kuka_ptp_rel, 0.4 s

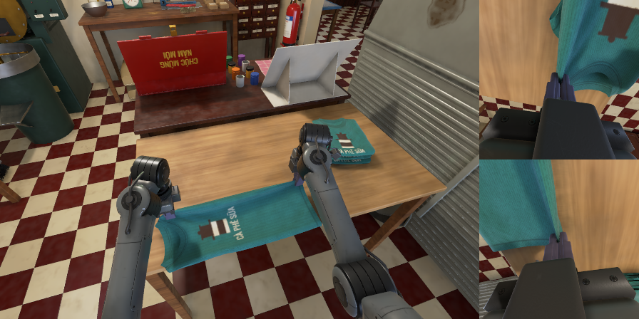R joints 45 9 0 66 19 -109 -114, 651 -350 838, 6 0 -100, 100 0 6, 4. L joints 45 -12 -8 64 -12 -108 -65, 645 80 837, 6 0 -100, -100 0 -6, 5. Torso joints 315. Base. Head -16 46. Camera 237 -22 1449, 67 -19 -72, -28 -96 0

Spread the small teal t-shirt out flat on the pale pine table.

R: PTP_REL {A1 7.25, A2 -0.84, A3 0.49, A4 -14.98, A5 -2.10, A6 3.95, A7 0.88}
R: GRIP(1.3)
L: PTP_REL {A1 7.23, A2 -0.22, A3 1.52, A4 -14.90, A5 0.99, A6 4.12, A7 -1.04}
L: GRIP(7.1)
